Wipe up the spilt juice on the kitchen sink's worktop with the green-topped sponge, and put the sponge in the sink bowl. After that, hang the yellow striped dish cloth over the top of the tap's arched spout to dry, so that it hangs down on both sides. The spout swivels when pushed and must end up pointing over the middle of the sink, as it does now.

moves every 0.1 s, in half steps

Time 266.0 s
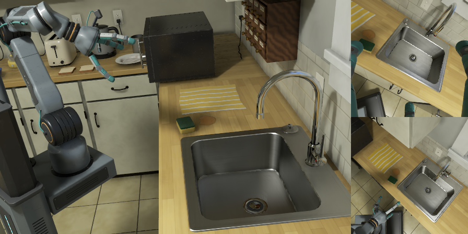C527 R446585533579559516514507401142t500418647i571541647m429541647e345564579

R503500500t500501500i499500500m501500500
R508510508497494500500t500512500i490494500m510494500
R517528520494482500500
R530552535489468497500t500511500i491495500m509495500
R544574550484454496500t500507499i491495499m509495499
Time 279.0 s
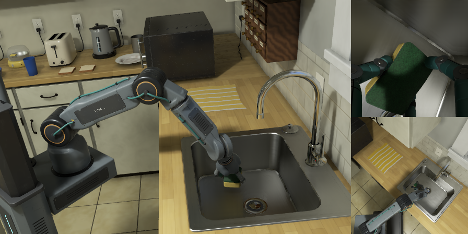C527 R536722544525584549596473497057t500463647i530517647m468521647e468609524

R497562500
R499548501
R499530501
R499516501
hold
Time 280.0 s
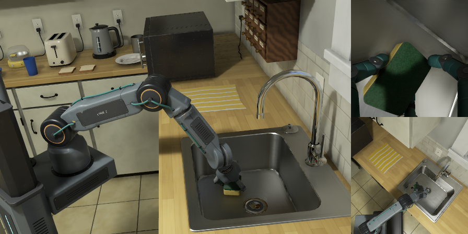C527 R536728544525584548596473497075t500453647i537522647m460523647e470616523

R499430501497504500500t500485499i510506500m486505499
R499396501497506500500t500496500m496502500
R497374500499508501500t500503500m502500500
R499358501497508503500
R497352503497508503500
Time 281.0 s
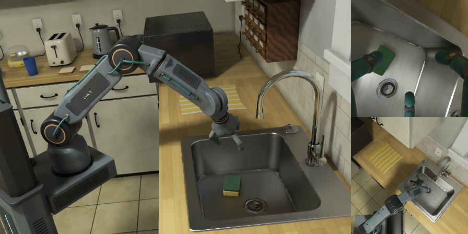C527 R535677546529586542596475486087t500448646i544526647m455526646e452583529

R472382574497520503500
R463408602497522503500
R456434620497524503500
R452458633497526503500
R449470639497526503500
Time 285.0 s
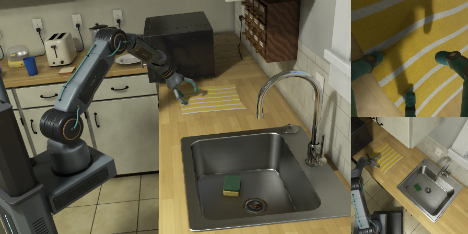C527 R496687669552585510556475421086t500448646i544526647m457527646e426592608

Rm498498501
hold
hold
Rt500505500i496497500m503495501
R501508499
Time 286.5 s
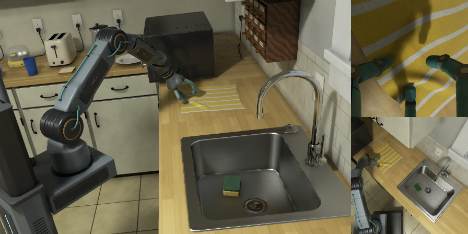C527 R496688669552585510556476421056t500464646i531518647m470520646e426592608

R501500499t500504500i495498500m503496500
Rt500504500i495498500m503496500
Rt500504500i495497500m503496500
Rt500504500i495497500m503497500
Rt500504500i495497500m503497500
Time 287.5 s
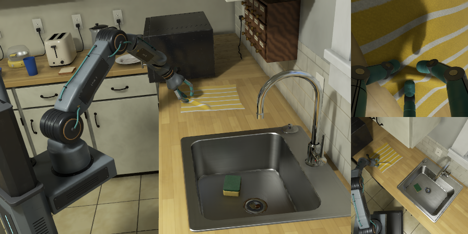C527 R496688669552585510556475421029t500476646i517510646m479512646e426593608

Rt500504500m504498500
Rt500504500i497498500m504498500
Rt500504500i496497500m504498500
Rt500504500i496497500m504497500
Rt500504500i496498500m504497500
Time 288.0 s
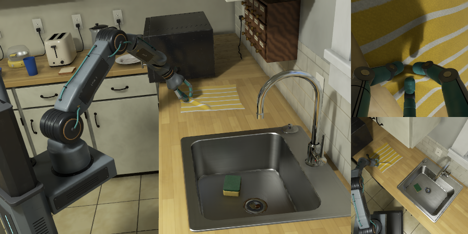C527 R496688669552585510556475421017t500482646i512507647m485509646e426593608

Rt500504500i495498500m504497500
Rt500504500i495498500m504498500
Rt500504500i495497500m504498500
Rt500504500i495497500m504498500
Rt500504500i495497500m504497500
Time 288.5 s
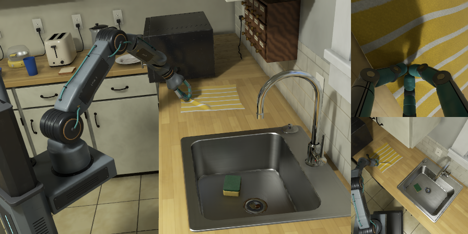C527 R496688669552585510556475421004t500488646i506503647m490506647e426593608

Rt500504500i495497500m504497500
Rt500504501i495497500m505497500
Rt500505500m506497499
Rt500506499m507497499
Rt500508499m508496499
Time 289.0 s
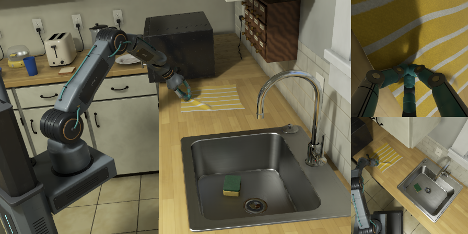C527 R496688669552585510556475421000t500491648i505503649m492504649e426593608

Rm508496498
Rt500508498i495497497
Rt500511494i487492491m515491491
Rt500523485i472483477m530482477
Rt500533476i462477461m540476460
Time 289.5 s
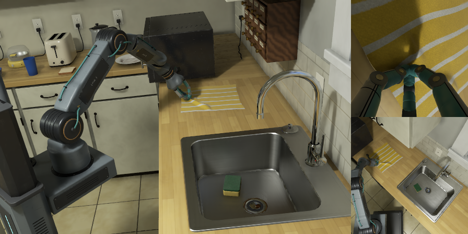C527 R496688669552585510556475421000t500495648i504504649m494503649e426593608

Rt500534473i459475455m542477455
R500500497t500533474m541477456
hold
Rt500532475
R499500499
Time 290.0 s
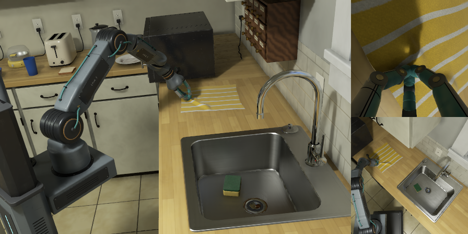C527 R496689669552585510556475421000t500495647i504504649m494503649e426593608

R499500499
hold
R500500497
R500500497
hold
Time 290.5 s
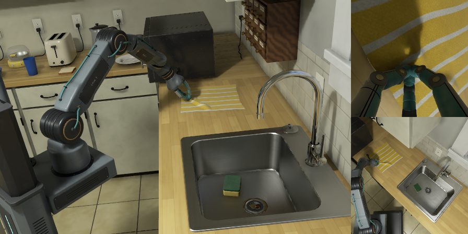C527 R496689669552585510556475421000t500495647i504504649m494503649e426593608

R500500500
R500500500
hold
R500500497
R500500497
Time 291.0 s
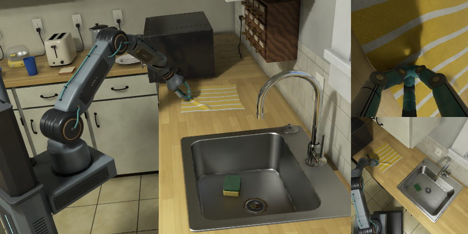C527 R496689669552585510556475421000t500495647i504504649m494503649e426593608

R500502497t500528480i464478465m537479465
Rt500522485i470481474m531483474
Rt500518489i475484480m526485480
R500504497t500522486i471481475m530483475
Rt500525483i468480470m533481471
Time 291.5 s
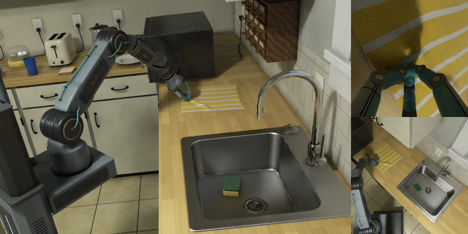C527 R496690669552585510556475421000t500495647i504504649m494503649e426593608

Rt500528480i465478465m536479466
R500506497t500530477i462477460m539478461
Rt500533474i460475455m541477456
hold
R501506499t500532475
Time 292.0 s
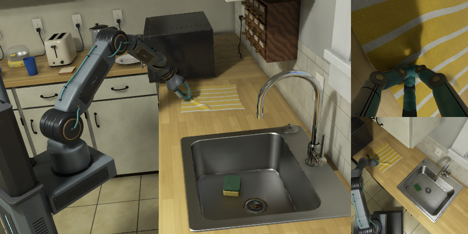C527 R496690669552585511556475421000t500496647i504504649m495503649e426593608

R501508499
hold
hold
R507482499500500500500
R516454499500500497500
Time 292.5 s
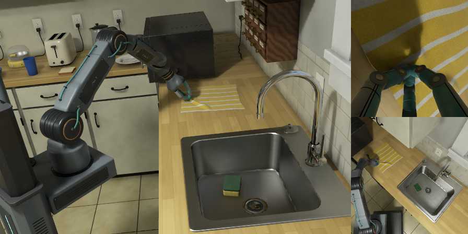C527 R497689669552585510556475421000t500495647i504504649m494503649e426593608

R525420500501500496500
R530394499501500493500t500530478i462477461m539478462
R531380494501502493500t500532475i460475455m541477456
R528372489504504493500
R523364480507508493500t500501500i500498498m502499498
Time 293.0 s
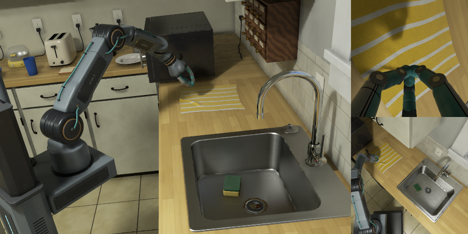C527 R502668668556582511554474420000t500495647i504504649m494503649e425587603

R517360472511510492500
R511356460514514492500
R509354455516518493500t500502499
R506354452516520493500t500507496i491493494m511494494
R506354449516520493500m510494494
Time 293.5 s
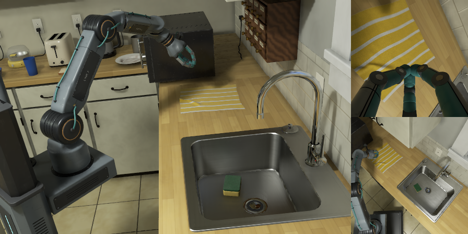C527 R505639661561578513544480412000t500494647i506505648m493504649e420575593

R506358441517520492500t500506497i492493495
R509364429517518492500t500504498i495495496m507496496
R510374414517518492500t500503499i495495497m506496497
R511384401517516492500t500503498i496496497m505497497
R514398387517516492500m506497497
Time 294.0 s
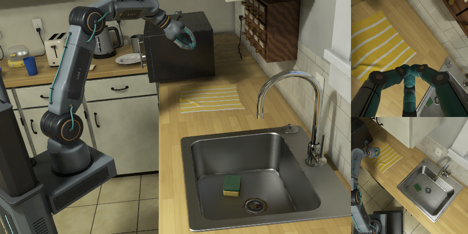C527 R507614646567572514532488406000t500494647i506505648m493504649e413564580

R517412376516514490500t500503498m506497497
R518428366514512492500t500504498i495496497m507496496
R518438360511510492500i494495496
R518446357511510492500
R520448356511510492500
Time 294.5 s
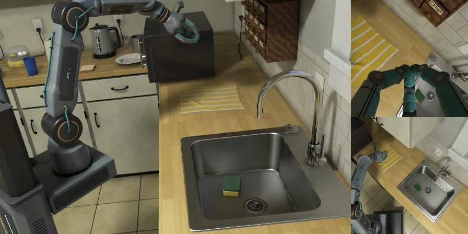C527 R510600619573567515524496403000t500494647i506505648m493504649e404555562

R520450356511510492500
R520450356511510492500
R520450356511510492500m507497496
R521450357514510492500
R523450356513510490500
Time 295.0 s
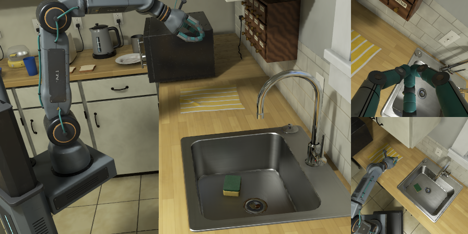C527 R514590590578561516518504402000t500494647i506505648m493504648e395551549

R523448356513510490500
R520448356511510492500i494496496
R520450356511510492500
R520450359511510492500
R520452364511510492500
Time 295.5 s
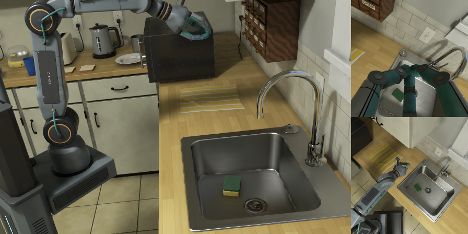C527 R518580562582555516512511401000t500494647i506505648m493504648e389550543

R517458384510508493500
R513466411507508493500
R509480443
hold
hold
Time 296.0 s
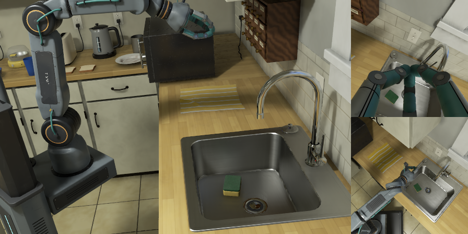C527 R520575547584551515509515401000t500494647i506505648m493504648e389550541

Rt500504497
hold
hold
Rt500503498
hold
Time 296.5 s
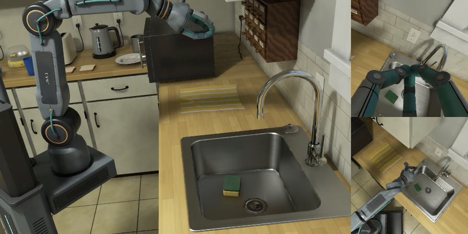C527 R520575547585551515508515401000t500493646i506505648m493504648e389550541

R501500501
hold
Rm506498496
Ri495497497
hold
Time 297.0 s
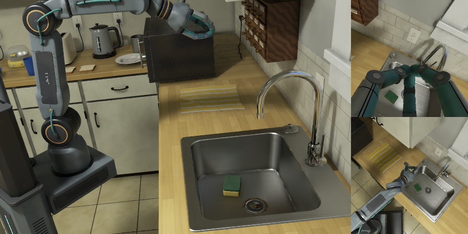C527 R520575547585551515508515401000t500493646i506505647m493504648e389550541

hold
R497514520497498503500t500499499i499499498m502500498
R491530542494496503500t500480503i516508502m486509502
R484550572490492507500t500460502i534519501m467520501
R479564592487490507500t500459501i538521500m463522500
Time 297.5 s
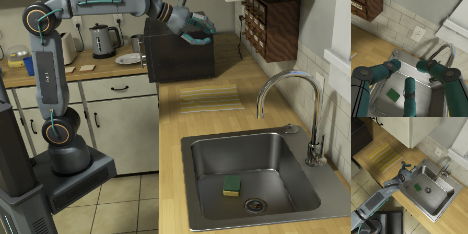C527 R519580554583554515511512401043t500468649i524515649m476515649e389550542

R476574606486488508500t500471498m472516498
R474578613484488510500
R474580616484488510500
R474582616484488510500i501501499m498500499
R474582616484486510500t500501500
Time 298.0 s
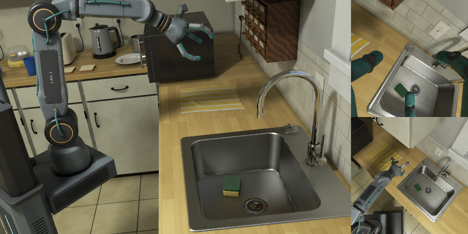C527 R514596576578561515518502402088t500448647i545527647m455526647e390551544

R474584616484486510500t500501500i500499500m500499500
R476584615484486510500i500499500m501499500
R476584615484488510500
R474584613486488511500
R474586613487488510500
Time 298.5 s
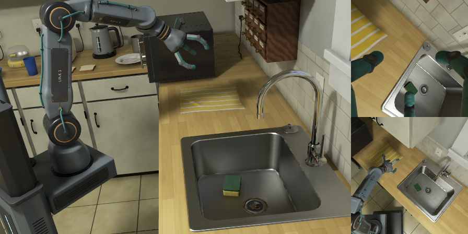C527 R509613599572568514526493404087t500448647i545526647m456525647e397552551

R473586612487486510500
R476586612486486508500
R474588610486486508500
R474588610487488510500
R474588610487488510500
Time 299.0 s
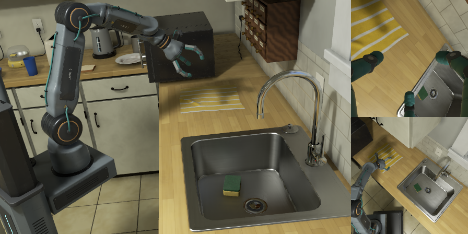C527 R505631622566573514535486407087t500448647i545526647m456525647e406556564

R476588609487488510500
R476590609487486510500
R477592607487486510500
R476592606489486508500
R476592606489486508500
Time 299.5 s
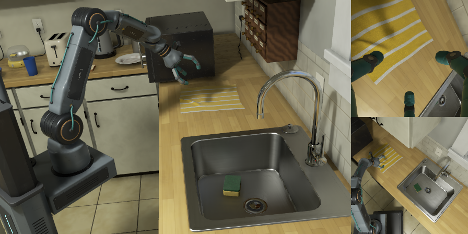C527 R500650644560579512544480413087t500448647i545526647m456525647e415565581

R476592606489486508500
R476592606489486508500
R476592603489488508500
R476586598490488510500
R480572582492490508500
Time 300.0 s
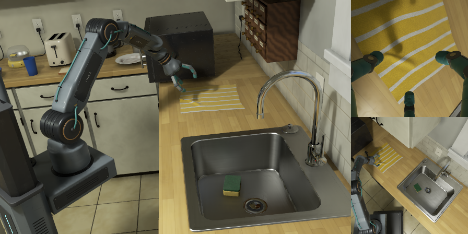C527 R496668664554584510553476418087t500448647i545526647m456525647e421579598

R484556564494492506500
R490534538497494503500
hold
hold
hold
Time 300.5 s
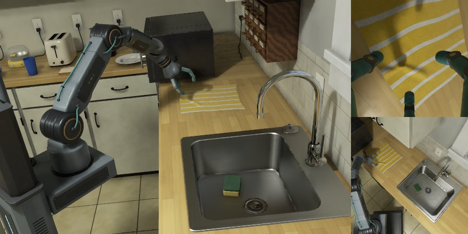C527 R494674671552585510556475421087t500448647i545526647m456525647e422587605

hold
hold
hold
hold
R501496496
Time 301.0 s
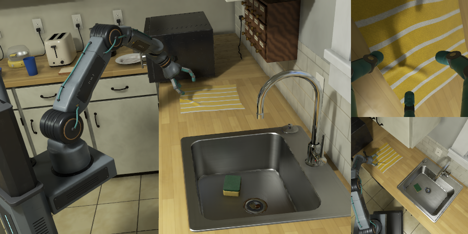C527 R494674671552585510556476421087t500448647i545526647m456525647e422587605

hold
hold
R500496497
hold
hold
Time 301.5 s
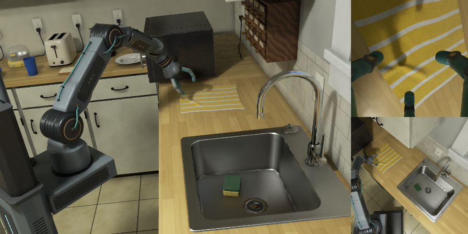C527 R494674671552585510556476421087t500448647i545526647m456525647e422587605

R504514499
R511534500500498500500
R516552501
R516560501497498500500
R511554500
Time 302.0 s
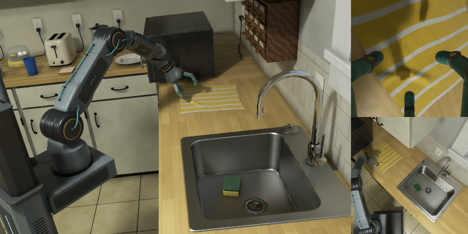C527 R496682671552585510556475421087t500448647i545526647m456525647e424590607

R506544500
R503532497
R501522499
hold
hold
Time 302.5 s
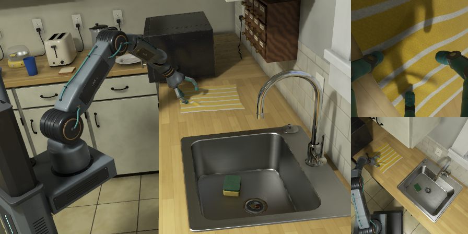C527 R497687671552585510556474422086t500449647i545526647m457526646e426594609

Rm499500500
hold
hold
R497506497t500505500i496498500m504496501
hold
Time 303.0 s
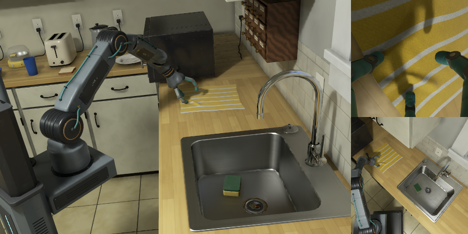C527 R497687671552585510556475421083t500450647i543525647m458526646e426594609

R496508496i496498500
Rt500505500i496498500m503496500
R494508497t500505500i496497500m503496500
Rt500505500i496497500m503495500
Rt500505500i496497500m503496500
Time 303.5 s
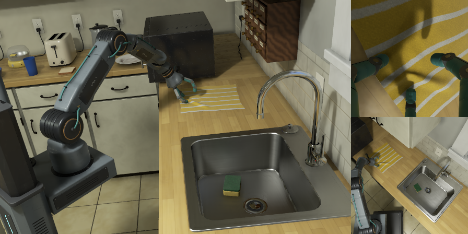C527 R496688671552585510557475421070t500457646i538522647m464523646e426594609

R497506497t500505500i495498500m503496500
R496508496i495498500m503496500
Rt500504500i495498499m503496500
R496506496t500504500i495497499m503496500
R496506496t500504501i496497500
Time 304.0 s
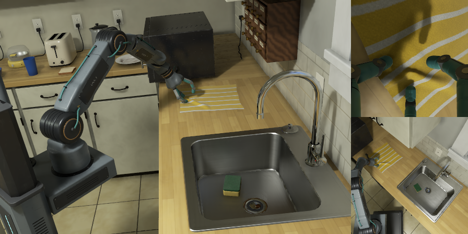C527 R495688671552585510557475421057t500463646i531518646m469520646e425593609

R496508496t500504500i496498500m503496500
Rt500504500i497498500m503496500
R496508496t500504500i496498500
Ri496498500m503496500
R496506496t500503501
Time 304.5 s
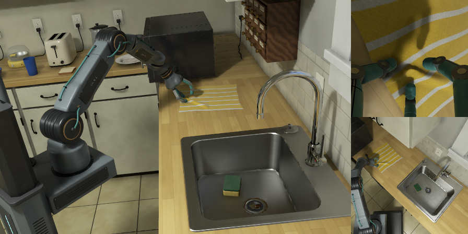C527 R495689671552585510557475421045t500470646i526515646m474517646e425593609

R497506497t500503501i496498501m502497501
R496508496t500503501i496498501m502497501
Rt500504500i496497500m503497500
R496508496t500504500i495497499m503497500
Rt500504500i495496499m503496500
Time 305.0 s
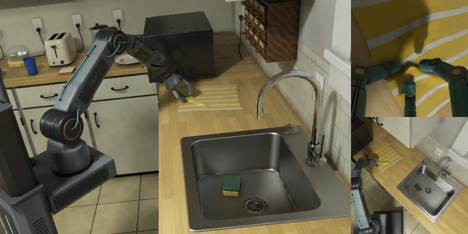C527 R494689671552585510557475421032t500476646i521512647m479514646e425593609

R496508496t500503501i495497500m503497501
Rt500503501m503497501
R496508496t500503501i496498500m503497500
Rt500503501i495497500m503496500
R497508494t500503501m503496500
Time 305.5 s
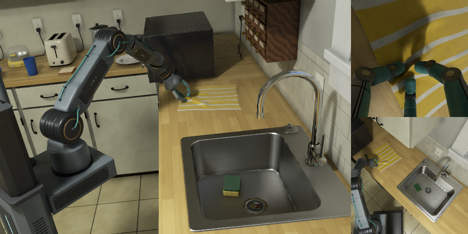C527 R493689671552585510557475421018t500483646i515508647m485510646e424593609

R497508494t500503501i495497500m503496500
Rt500503501i495497500m503497500
Rt500503501i495497500m503497501
Rt500503501i495497500m503497501
Rt500503501i495497500m503497501
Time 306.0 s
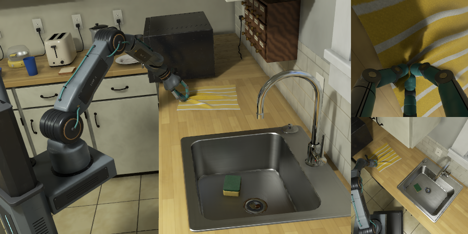C527 R492690671552585510557475421005t500490646i508505647m491507647e424593609

Rt500504501i495497500m504496500
R501504496500500500500t500504501i494496499m504496500
Rt500505500i493495498m505496499
Rt500500499i497497498m506495499
Rm507495499
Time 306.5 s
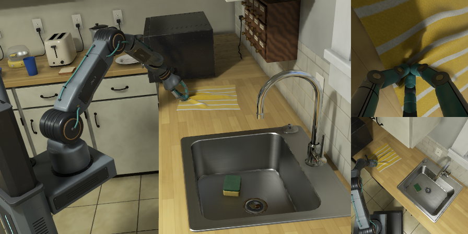C527 R492690671552585511557475421002t500491648i507505649m493505649e424593609

Rt500510495i486491491m511492493
Rt500523487i472483478m524484479
Rt500533478i461477462m535478463
Rt500533476i460475458m536476459
Rm536476460
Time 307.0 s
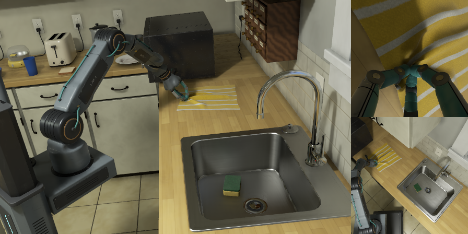C527 R492690671552585511557475422000t500493646i506506648m496506648e424593609

R503502497
R506486497
R508466497
R518434499500500497500t500531478i462476461m534477463
R525408500501500496500t500526484i467479471m529480472
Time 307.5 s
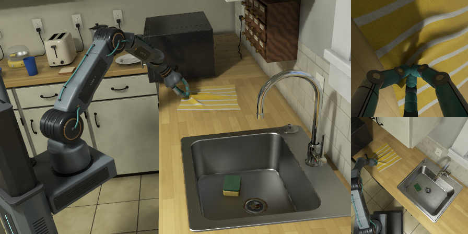C527 R494684671552585510556475422000t500493646i506506648m495506648e424591608

R533394499501500493500t500520488i474483479m523483480
R537388500t500517491i477485484m519485485
R533402499503502494500m519485484
R527420499501502496500i477484483
R516448499
